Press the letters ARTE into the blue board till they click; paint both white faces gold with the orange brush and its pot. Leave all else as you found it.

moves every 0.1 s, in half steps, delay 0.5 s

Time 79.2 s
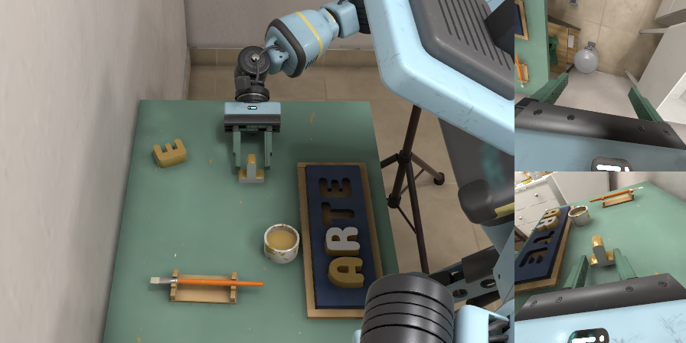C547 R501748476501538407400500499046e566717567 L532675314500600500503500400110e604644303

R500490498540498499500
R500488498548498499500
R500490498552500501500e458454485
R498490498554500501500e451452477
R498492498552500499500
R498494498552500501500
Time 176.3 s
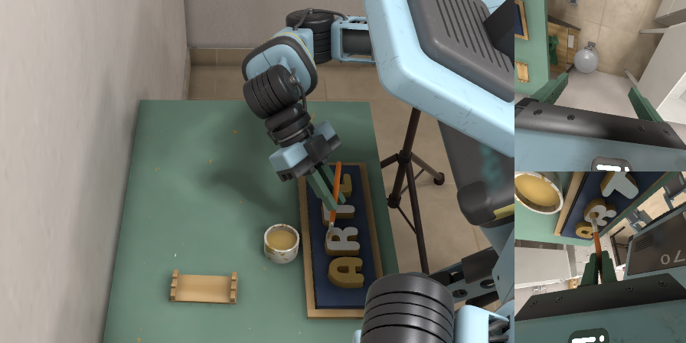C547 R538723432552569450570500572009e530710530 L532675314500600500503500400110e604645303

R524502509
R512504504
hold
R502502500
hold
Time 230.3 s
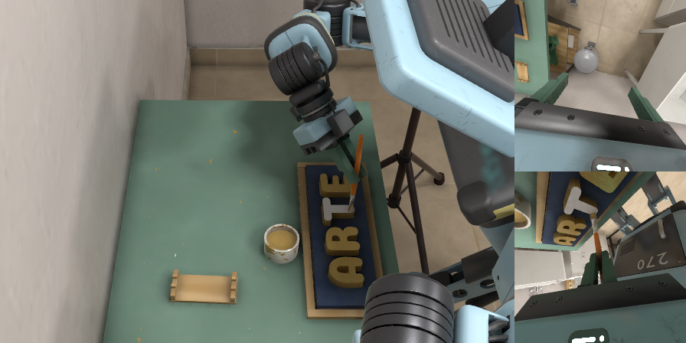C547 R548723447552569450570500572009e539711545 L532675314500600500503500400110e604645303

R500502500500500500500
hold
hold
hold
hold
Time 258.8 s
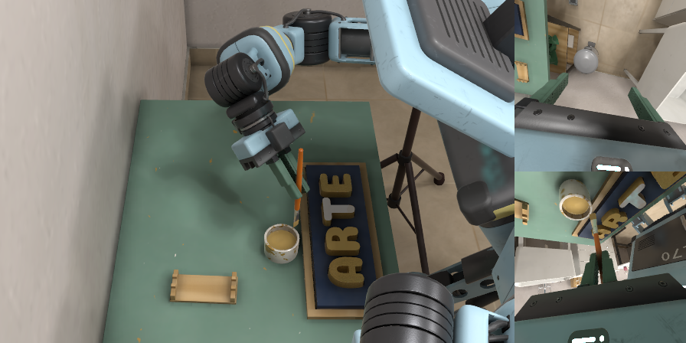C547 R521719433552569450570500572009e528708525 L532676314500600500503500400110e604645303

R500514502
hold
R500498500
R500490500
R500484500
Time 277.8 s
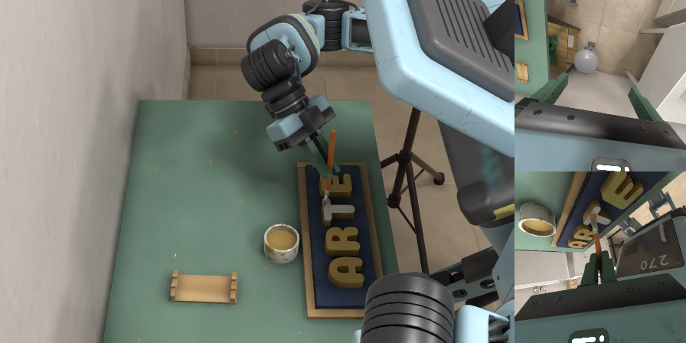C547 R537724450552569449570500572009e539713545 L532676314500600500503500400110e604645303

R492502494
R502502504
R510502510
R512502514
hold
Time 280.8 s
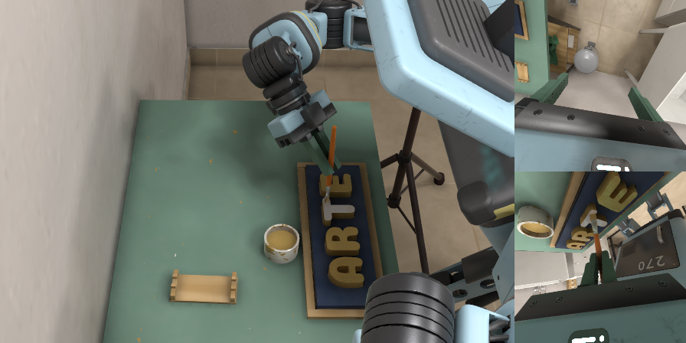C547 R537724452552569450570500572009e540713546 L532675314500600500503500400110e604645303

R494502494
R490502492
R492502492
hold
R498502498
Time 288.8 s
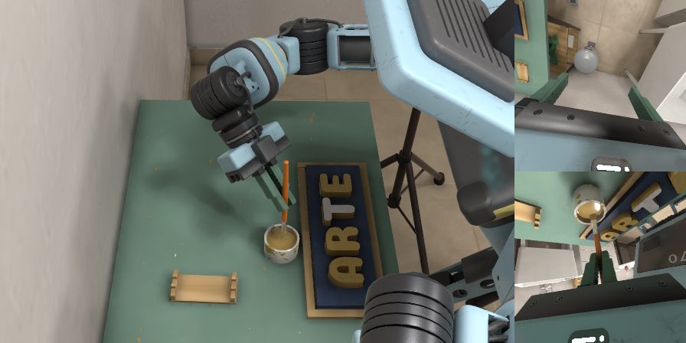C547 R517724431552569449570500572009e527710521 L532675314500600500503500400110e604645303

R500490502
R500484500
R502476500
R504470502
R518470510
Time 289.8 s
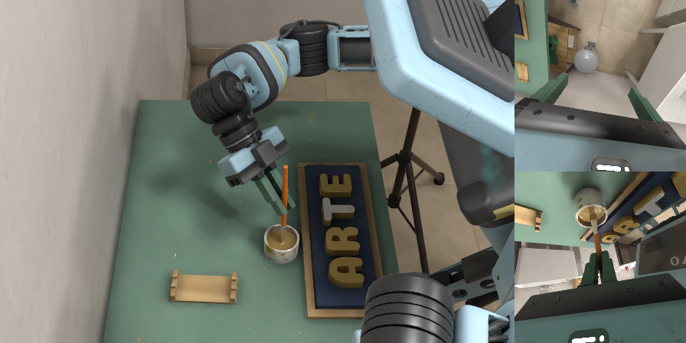C547 R517723431552569449570500572009e527710522 L532676314500600500503500400110e604645303

R577510542
R565516536
R543516525
R528516515
R512512506
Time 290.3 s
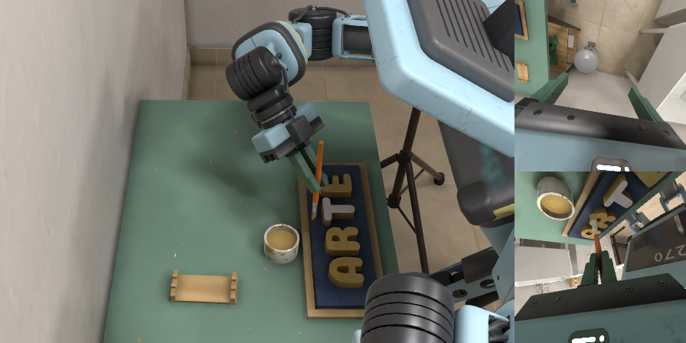C547 R533719440551569449570500571009e532710534 L532675314500600500503500400110e604645303

R502508502
hold
hold
R500500500
hold
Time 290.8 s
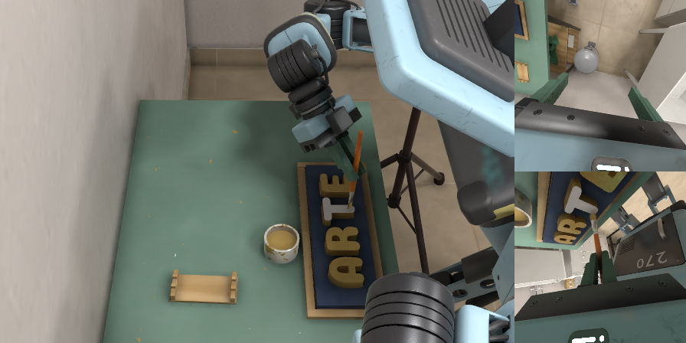C547 R548723448552569449570500572009e540713545 L532675314500600500503500400110e604645303

hold
hold
R500502500
R504502504
R506502506
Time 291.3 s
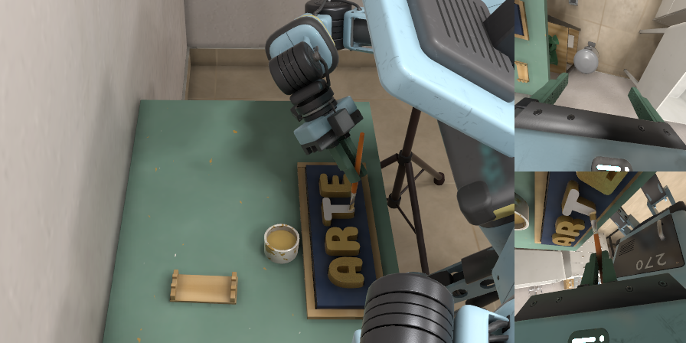C547 R548724448552569449570500572009e540714546 L532675314500600500503500400110e604645303

R500500500
R492502492
R488502488
R488502490
R496502498
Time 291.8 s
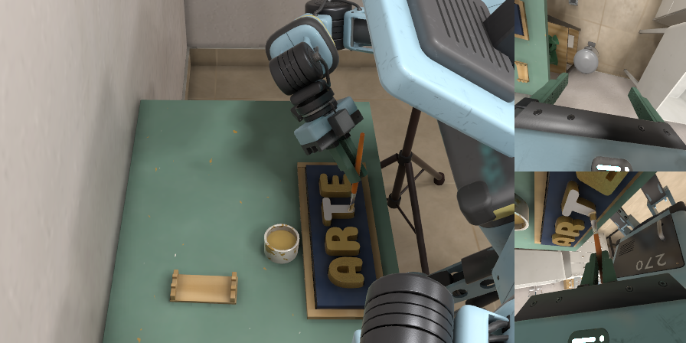C547 R549724449552569449570500572009e540714546 L532676314500600500503500400110e604645303

R506502508
R512502514
R512502514
R502502502
R492502492
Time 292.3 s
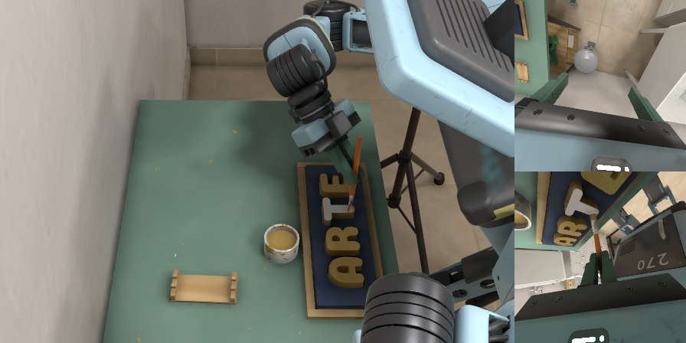C547 R547724447552569450570500572009e539714544 L532675314500600500503500400110e604645303

R486502486
R486502486
R496502496
R508502508
R514502516
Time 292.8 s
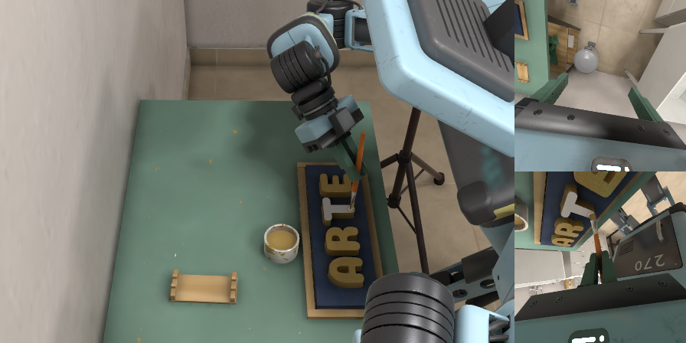C547 R549724449552569449570500572009e541714547 L532675314500600500503500400110e604645303

R514502516
R502502502
R490502490
R484502484
R486502486
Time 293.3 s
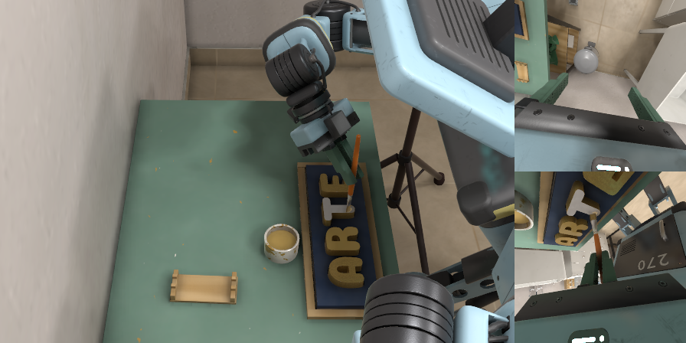C547 R548724448552569449570501572009e540714546 L532676314500600500503500400110e604645303

R496502496
R508502508
R514502516
R514502516
R502502504
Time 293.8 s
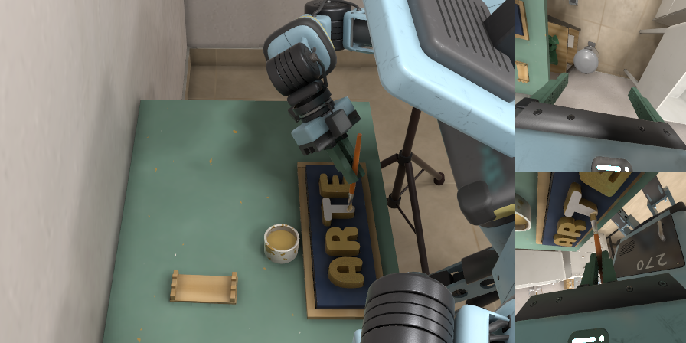C547 R547724448552569450570500572009e539714545 L532675314500600500503500400110e604645303

R490502490
R484502484
R484502484
R494502496
R508502508
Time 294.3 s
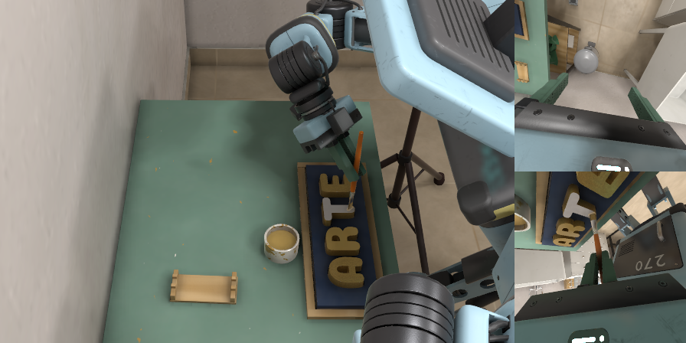C547 R548724449552569449570501572009e541714547 L532675314500600500503500400110e604645303

R514502516
R514502516
R502502502
R488502490
R480502484
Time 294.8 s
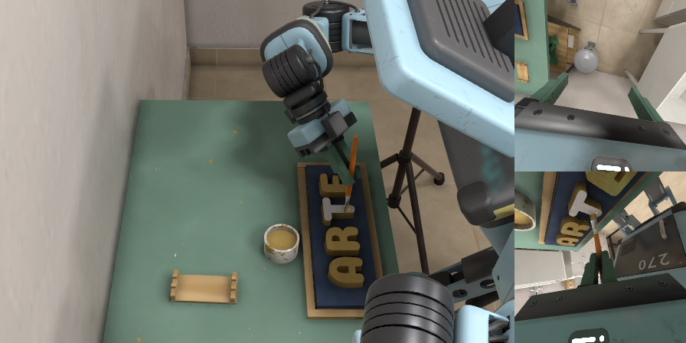C547 R546724447552569449570500572009e540714545 L532676314500600500503500400110e604645303

R482502484
R496502496
R508502510
R516502516
R514502516
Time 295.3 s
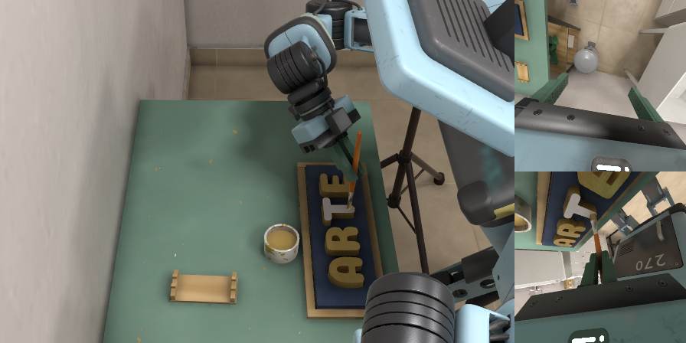C547 R547724449552569450570500572009e540714546 L532675314500600500503500400110e604645303

R502502504
R490502490
R482502482
R482502484
R494502496
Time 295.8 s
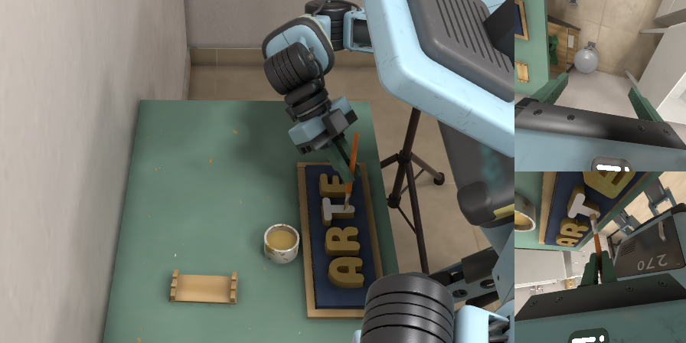C547 R546724449552569449570501572009e540714546 L532675314500600500503500400110e604645303

R510502508
R516502516
R516502516
R502502504
R490502490
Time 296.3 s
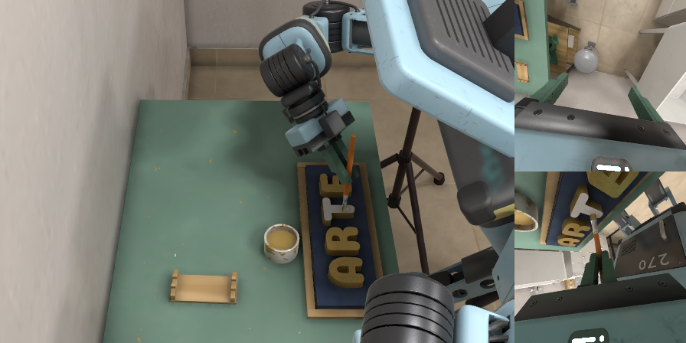C547 R544724447552569450570500572009e539714544 L532676314500600500503500400110e604645303

R482502482
R482502484
R494502496
R508502510
R516502518
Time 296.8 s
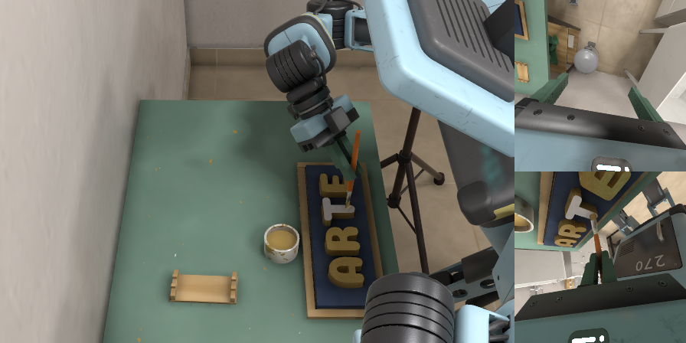C547 R547724450552569449570500572009e541714546 L532675314500600500503500400110e604645303

R516502516
R502502502
R490502490
R482502482
R484502484
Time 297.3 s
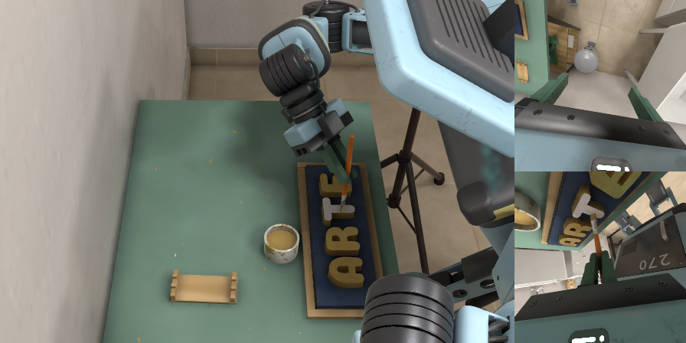C547 R545724448552569449570501572009e540714546 L532676314500600500503500400110e604645303

R496502496
R508502508
R510502510
hold
hold
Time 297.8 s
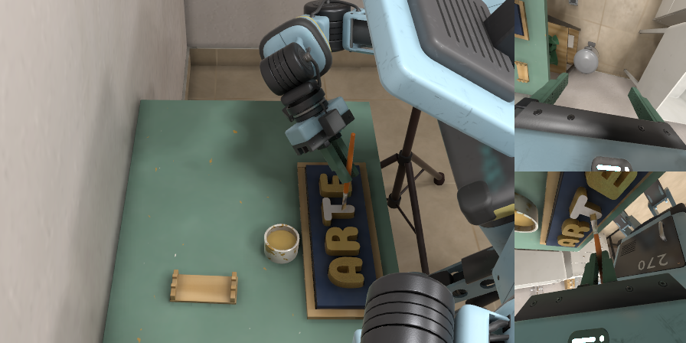C547 R544724448552569450570500572009e539714544 L532675314500600500503500400110e604645303

hold
R504502504
R510502512502500498500
hold
R496502496
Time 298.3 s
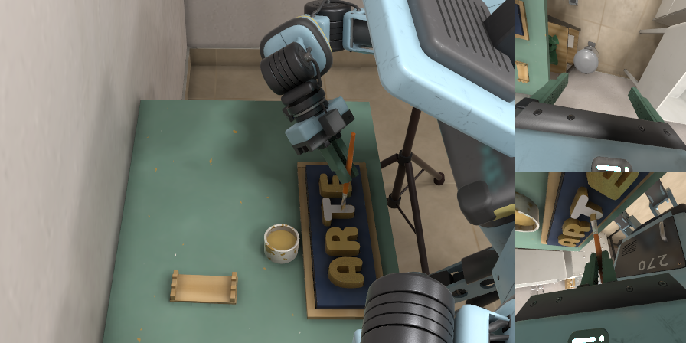C547 R545724448552569449570501572009e540714545 L532675314500600500503500400110e604645303

R486502486
R480502482
hold
R504502502
R514502514
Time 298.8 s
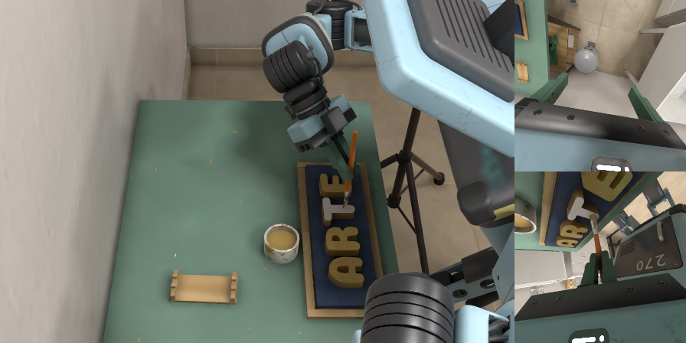C547 R546724450552569449570500571009e541714546 L532675314500600500503500400110e604645303

R518502518
R510502510
R494502496
R484502486
R480502482
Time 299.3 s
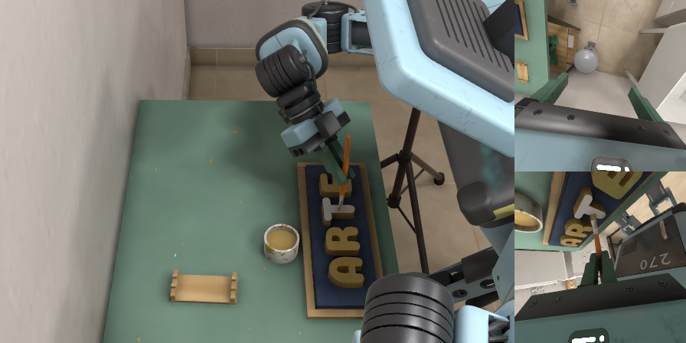C547 R544724448552569449570500572009e539714545 L532676314500600500503500400110e604645303

hold
R502502504
R512500514
R518500518
R510502510
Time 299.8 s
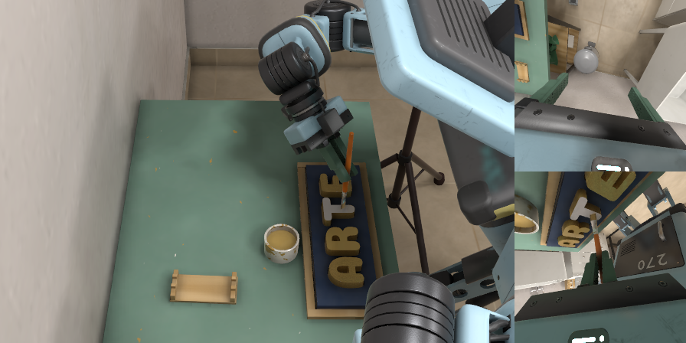C547 R544724448553569450570499572009e539714544 L532675314500600500503500400110e604645303

R494502496
R484502486
R480502480
R486502488
R500502502
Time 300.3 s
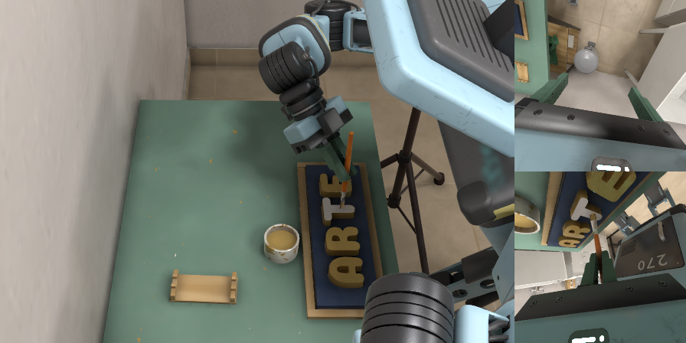C547 R545724450552569449570500572009e540714546 L532675314500600500503500400110e604645303

R510502514
R514502518
R508502510
R494502498
R484502488
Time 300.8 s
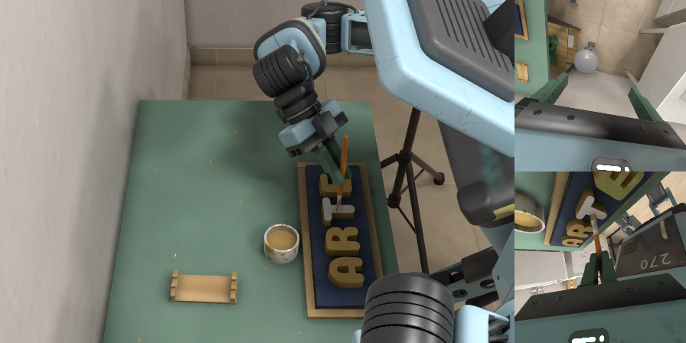C547 R542724447553569450570499572009e538714543 L532676314500600500503500400110e604645303

R480502484
R480502484
R480502486
R480502484
R480502484
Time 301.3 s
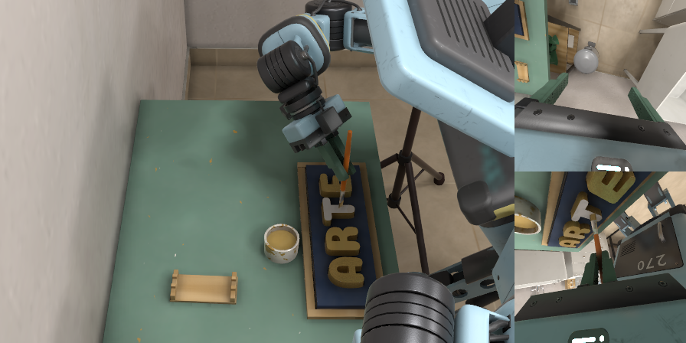C547 R543724449553569450570499572009e540714545 L532675314500600500503500400110e604645303

R490502492
R506502506
R516502516
R520502520
R520502520
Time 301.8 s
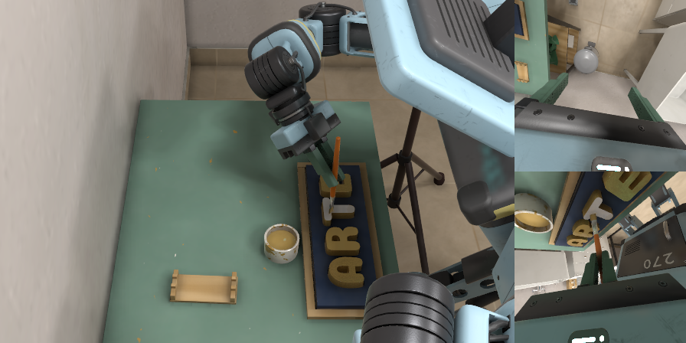C547 R538724445553569450570499572009e536714540 L532675314500600500503500400110e604645303

R520502520
hold
R496502496
R486502484
R480502480
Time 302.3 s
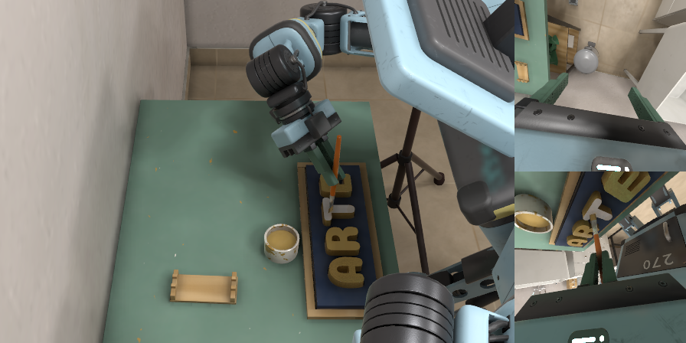C547 R539724447552569449570500571009e538714542 L532675314500600500503500400110e604645303

R480502480
R480502482
hold
R502502502
R514502512
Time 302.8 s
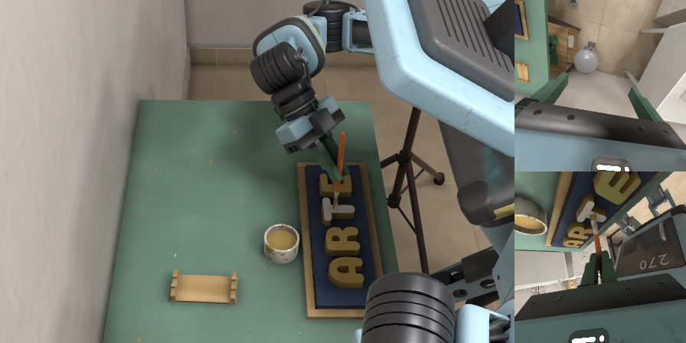C547 R540724448553569450570499572009e538714543 L532675314500600500503500400110e604645303

R520502518
R520502520
R518502518
hold
R498502498
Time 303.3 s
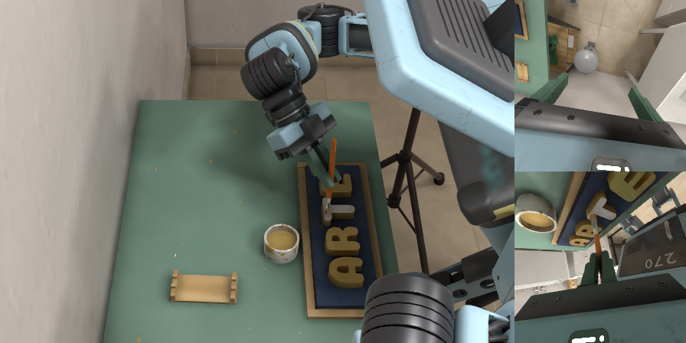C547 R537724445552569450570499572009e536714540 L532676314500600500503500400110e604645303

R488502488
R480502482
R480502482
R482502482
hold
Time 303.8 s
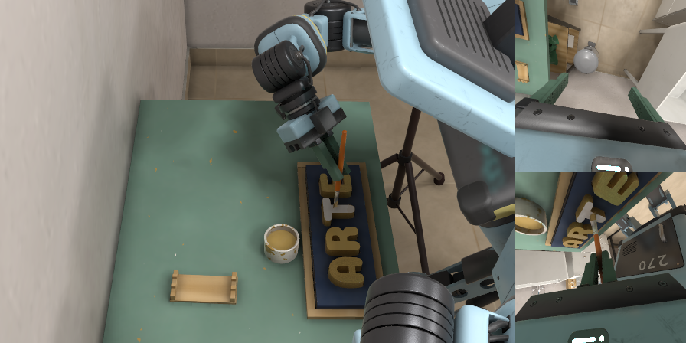C547 R541724450552569449570500571009e540714545 L532675314500600500503500400110e604645303

R502502502
R510502512
R514502518
R512502514
R508502506
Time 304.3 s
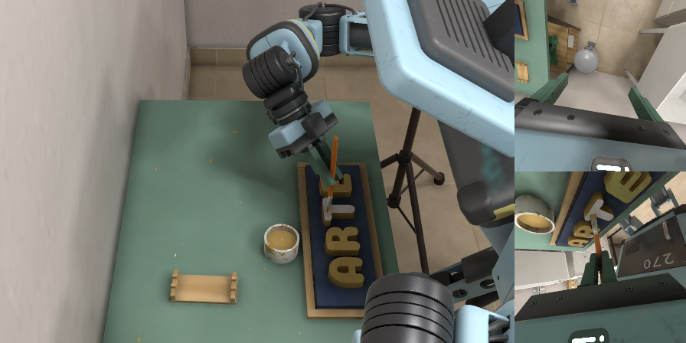C547 R537724446553569450570499572009e536714540 L532675314500600500503500400110e604645303

hold
hold
R502502502
R508502508
R510502510
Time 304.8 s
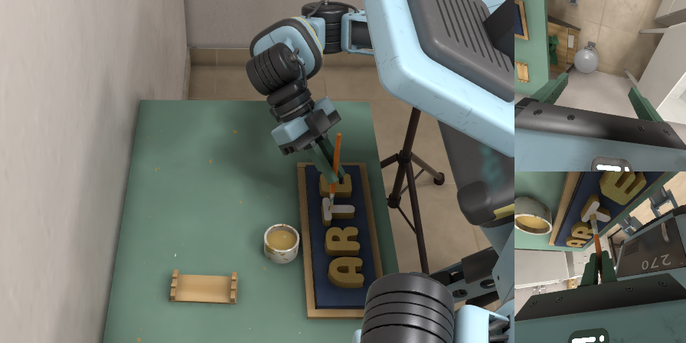C547 R539724448552569449570500572009e538714543 L532675314500600500503500400110e604645303

R500502502
R488502488
R478502479
R478502479
R492502496
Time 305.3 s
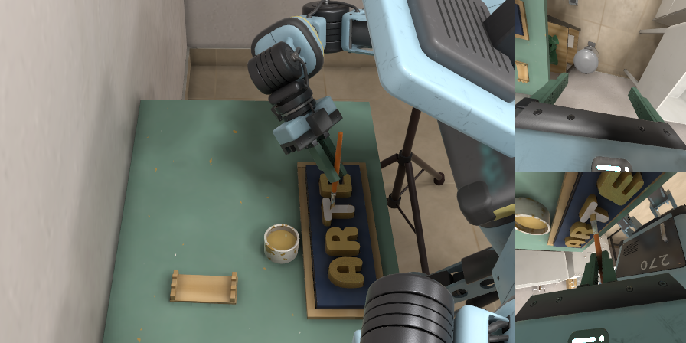C547 R540724449552569449570500572009e539714544 L532676314500600500503500400110e604645303

R506502510
R514502518
R514502518
R504502510
R492502500
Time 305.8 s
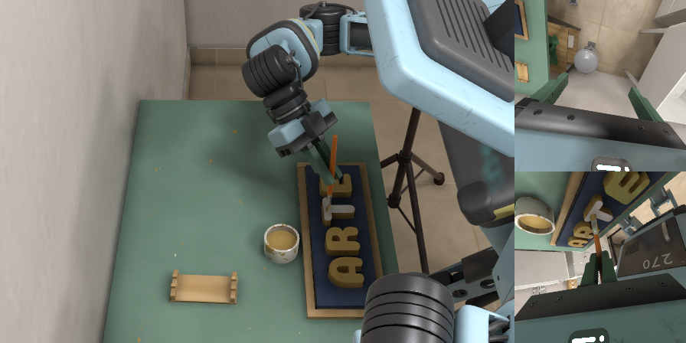C547 R537724447553569450570499572009e537714541 L532676314500600500503500400110e604645303

R486502496
R486502496
R496502502
R506502508
R510500512
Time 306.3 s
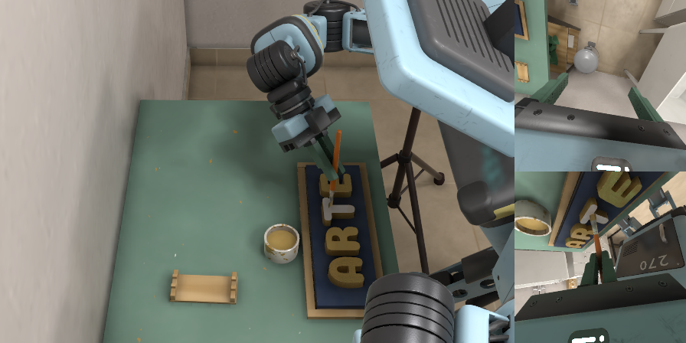C547 R539724450552569449570500572009e539714544 L532675314500600500503500400110e604645303

R510500510
R502502502
R494502496
R490502492
R490502490
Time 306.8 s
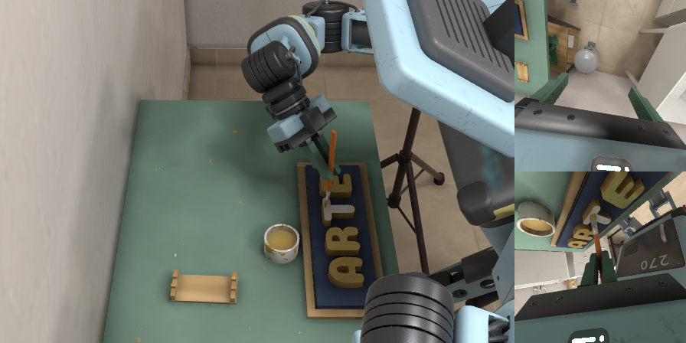C547 R537724450552569449570500572009e539714544 L532676314500600500503500400110e604645303

R496502498
R504502506
R510502510
R510502510
R502502504
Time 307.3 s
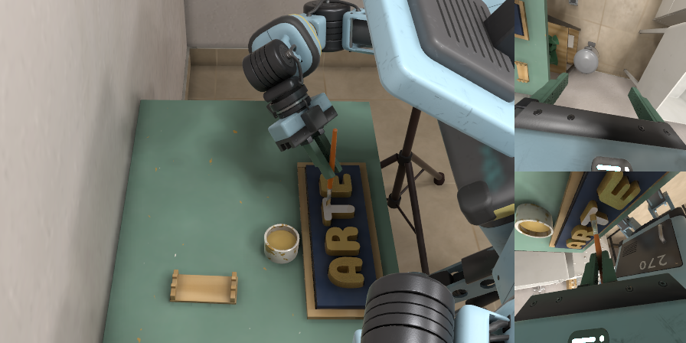C547 R537724450553569450570499572009e538714544 L532675314500600500503500400110e604645303

R494502496
R490502492
R490502492
R498502498
R506502506
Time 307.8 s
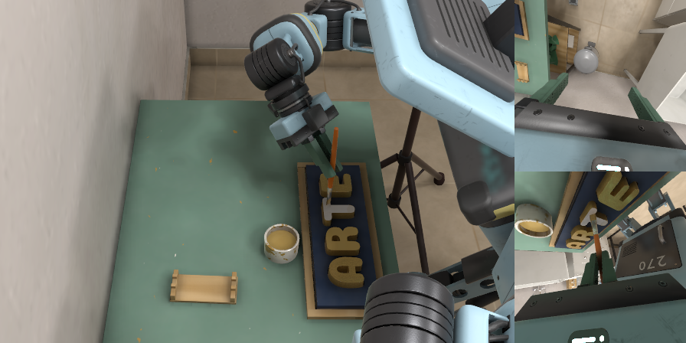C547 R538724451552569449570500572009e540714545 L532675314500600500503500400110e604645303

R510502510
R510502510
R502502504
R494502496
R490502492
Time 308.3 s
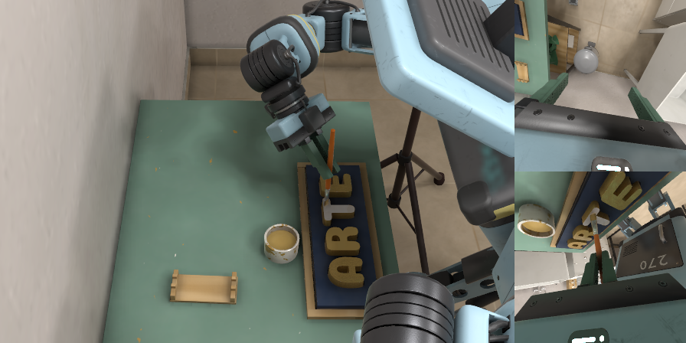C547 R537724451552569450570499572009e539714544 L532675314500600500503500400110e604645303

R490502492
R498502498
R506502506
R510502510
R510500510
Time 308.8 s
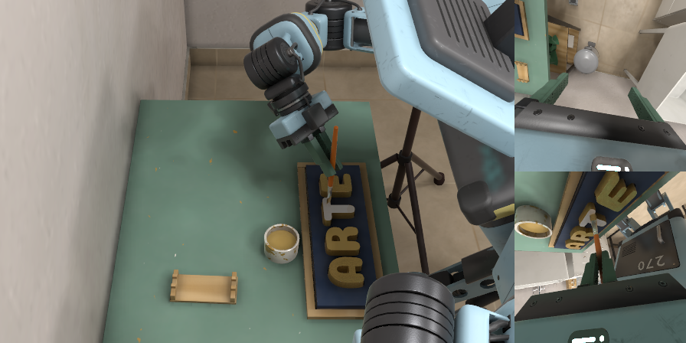C547 R538724452553569450570499572009e540714545 L532675314500600500503500400110e604645303

R502502504
R494502496
R490502490
R490502490
R496502498
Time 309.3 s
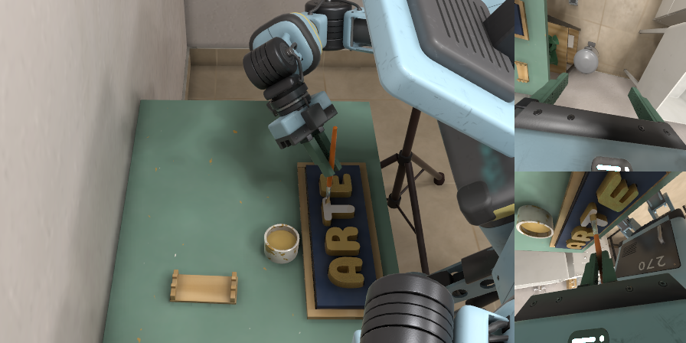C547 R538724452552569449570500572009e540714546 L532675314500600500503500400110e604645303

R504502506
R508502510
R510502510
R502502504
R494502496
